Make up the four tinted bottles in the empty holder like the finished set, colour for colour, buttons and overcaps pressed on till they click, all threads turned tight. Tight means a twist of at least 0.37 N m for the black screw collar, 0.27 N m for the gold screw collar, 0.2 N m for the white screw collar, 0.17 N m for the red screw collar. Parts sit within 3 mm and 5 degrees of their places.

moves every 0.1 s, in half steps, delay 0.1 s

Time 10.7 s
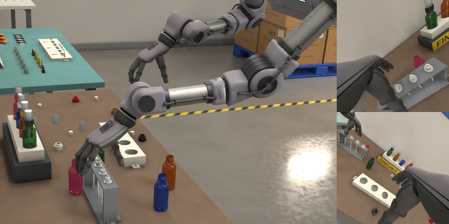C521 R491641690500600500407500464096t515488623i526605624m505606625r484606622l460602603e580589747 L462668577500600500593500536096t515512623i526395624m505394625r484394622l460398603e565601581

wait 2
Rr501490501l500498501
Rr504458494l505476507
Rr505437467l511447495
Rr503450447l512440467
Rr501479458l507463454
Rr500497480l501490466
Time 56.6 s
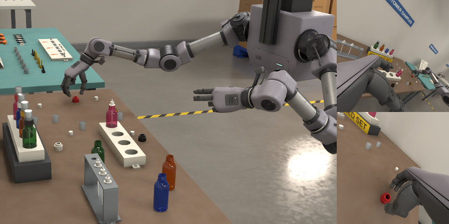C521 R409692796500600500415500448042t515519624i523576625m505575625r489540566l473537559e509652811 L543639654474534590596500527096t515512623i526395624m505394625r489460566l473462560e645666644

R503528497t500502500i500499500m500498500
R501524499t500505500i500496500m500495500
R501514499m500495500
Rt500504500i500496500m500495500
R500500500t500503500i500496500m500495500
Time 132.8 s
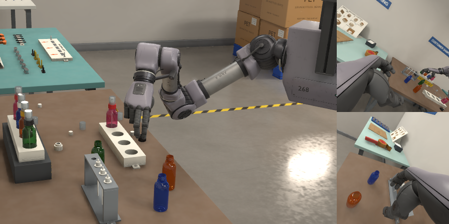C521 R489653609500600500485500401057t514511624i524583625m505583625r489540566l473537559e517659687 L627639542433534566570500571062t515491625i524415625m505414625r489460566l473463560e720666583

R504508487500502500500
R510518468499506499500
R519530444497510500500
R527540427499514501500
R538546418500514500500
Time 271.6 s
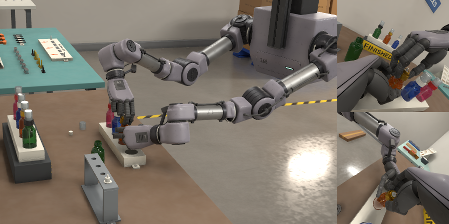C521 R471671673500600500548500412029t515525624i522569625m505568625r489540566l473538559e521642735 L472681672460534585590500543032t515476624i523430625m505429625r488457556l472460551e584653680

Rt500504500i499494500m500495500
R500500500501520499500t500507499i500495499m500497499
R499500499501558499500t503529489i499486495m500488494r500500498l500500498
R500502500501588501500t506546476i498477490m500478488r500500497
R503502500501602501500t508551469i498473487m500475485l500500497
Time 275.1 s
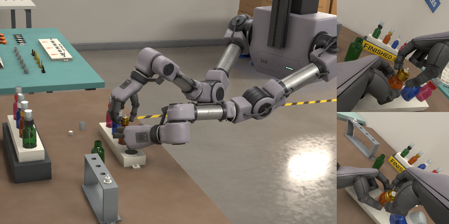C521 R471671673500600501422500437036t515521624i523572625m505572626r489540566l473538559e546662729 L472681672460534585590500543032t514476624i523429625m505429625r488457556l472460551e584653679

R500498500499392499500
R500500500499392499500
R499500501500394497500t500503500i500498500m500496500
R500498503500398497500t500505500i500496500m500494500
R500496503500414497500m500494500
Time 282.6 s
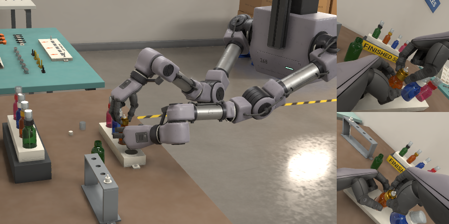C521 R471671673500600500412500452019t513529623i522564625m505561625r488543555l472540551e548662727 L472681672460534585591500543032t516476624i523429625m505429625r488457556l472460551e584653679

R501500499500552500500
R500500500500534500500
hold
Rt517549470i498474488
hold
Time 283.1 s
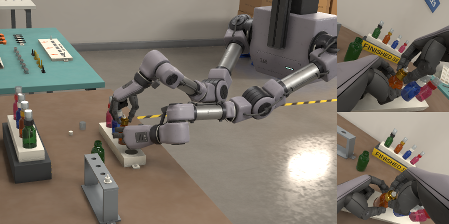C521 R471671672500600500401500484018t509529623i522562625m505562625r488543555l472540551e550659724 L472681672460534585591500542033t515476624i523429625m505429626r488457556l472460551e584652679

R501500501500506500500
R500500500500524500500
R500500500500544500500
R500500500500556500500
R500500500500554500500t517550469
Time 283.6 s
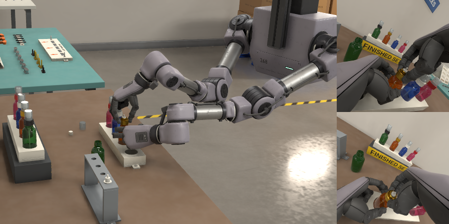C521 R471671673500600500400500500019t510528623i522562625m505562625r488543555l472540551e550657722 L472681672461534585591500542033t514476624i523428625m505428626r488457556l472460551e584652679

R501500501500534500500 Lt508451474m500529487
R501498501500514500500
Rt520550468
hold
R500498500500506500500
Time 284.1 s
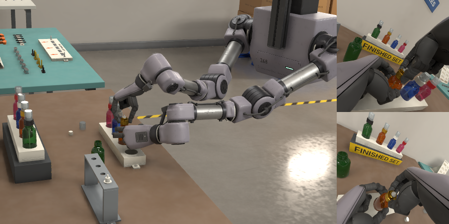C521 R471671673499600500403499524018t509529623i522562625m505562625r488543555l472540551e549653720 L472681672461534586591500541033t514476624i523428626m505428626r488457556l472460551e584652679

R500500500500518500500
R500500500500528500500
R500498500501522499500t520551468 Lm500530485
hold
hold
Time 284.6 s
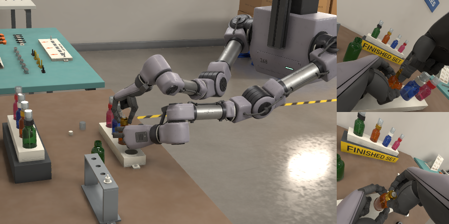C521 R471671673500600501407499536019t512528624i522562625m505562625r488543555l472540551e548650719 L472681672461534586591500541033t513476624i523428626m505427626r488457556l472460551e584652679

R501500501499516499500
R500500500497528500500
R500498500500522500500
R501498501500510500500
R499498501500506500500 Lt511451474
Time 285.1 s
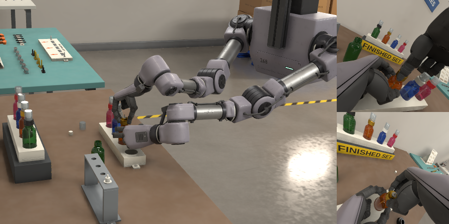C521 R471671673500600500411500546019t513528624i522561625m505562625r488543555l472540551e547647718 L472681672461534586591500541033t513476624i523428626m505427626r488457556l472460551e584652679

hold
R500498500
Rt515543478i498481492m500479489 Lt508461484i498525492m500524490
Rt505515496i499493498m500492497 Lt502486497i499509498m500508498
Rt500499500i500501500m500499500 Lt499500500i500499500m500499500
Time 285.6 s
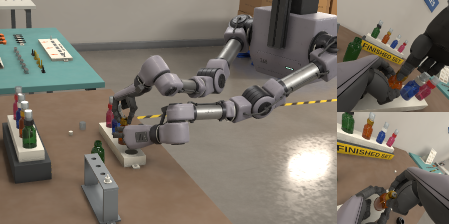C521 R471671673500600500411500547019t514528624i522561625m505562625r488543555l472540551e546647718 L472681672461534586591500541033t514476624i523428626m505427626r488457556l472460551e584652679

Rm500501500 Lt499500500
Rt501500500i500501500 Lt500500499
Ri500501500 Li500500499m500499500
Rt501499499i500503500m500502499 Lt500501500i500498500m500497500
Rt502495499i501508500m500506499r500499503l500499502 Lt500506500i501494500m500494499r500501503l500501502
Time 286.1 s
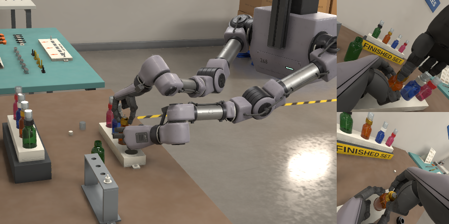C521 R471671673500600500412500548025t512524624i522563625m505565626r488543555l472540551e546646718 L472682672460534585591500542039t514479624i523425626m505425627r488457556l472460551e584653679

Rt503493500i501511500m500509499r500499505l500499504 Lt501510501i501491500m500493499r500501505l501502505
Rt502497501i501507500m500506500r500499505l500499504 Lt501510500i501491499m500492499r500501505l501502506
Ri500502501r500499506l500499505 Lt501508500i501492499m500492499r500501505l500501505
Rt500502500i500499500r500499505l500499504 Li500496500m500496500r500501504l500500504
Rm500499500r500499504l500499504 Li500499501m500499500r500501504
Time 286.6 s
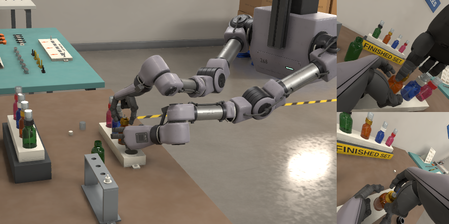C521 R471671673500600500412500548039t515520624i523574625m505573625r489541561l473539556e546646718 L472682672460534585590500543060t514490624i524414625m505415625r488458562l473462557e584653679

Ri500499500 Li500502500m500501500
Rr500500501
Rr500500501 Lm500501500
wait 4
R500498500 L500498497
R500490500 L504496490
R499476499i500498500m500499501 L509490481
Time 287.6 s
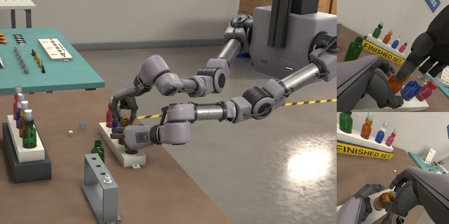C521 R471671673500600500412500548036t515521624i523572625m505572625r489540566l473538560e546646718 L472681672460534585590500543063t515492624i524415625m505415625r489459566l473462559e584653679

R493460502499496499500i500499500m500500501 L520482467
R485448508500492497500t501513498i499493499m500494499r500500499l500500499 L531474455
R467456515500482497500t500500501i500498500m500498500r500499500l500499500 L549466453
R450476522501474496500t500501501r500500501 L566464458
R438496532501468496500t499497501r500500501 L585462464
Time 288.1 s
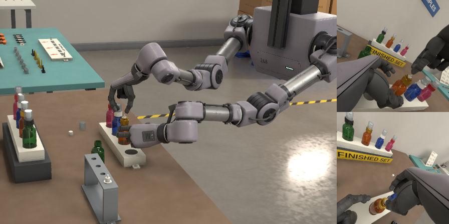C521 R467661674501600500409501542025t516527623i522567625m505568625r489540566l473538559e542642718 L479676662460535585590500543063t515492624i524415625m505415625r489459566l473462559e589659677

R432514538501464496500i500501500 L592460468
R428528540500462497500l500501500 L598460468
R429536541499464499500 L595460468
R427546544497464500500 L596460467
R425554548497462500500 L598458468
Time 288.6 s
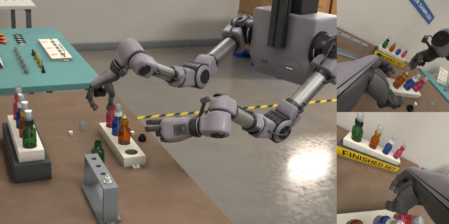C521 R449665684505600502401505510030t515524624i522569625m505570626r489540566l473538560e531645727 L504665653459535584590500544063t515492624i524415625m505415625r489459566l473462559e603674676

R428560548496464502500 L595458468
R431566548497466503500 L595458468
R434570548497470506500 L596458467
R442570545497474506500 L596460467
R452562537496478504500 L596460467
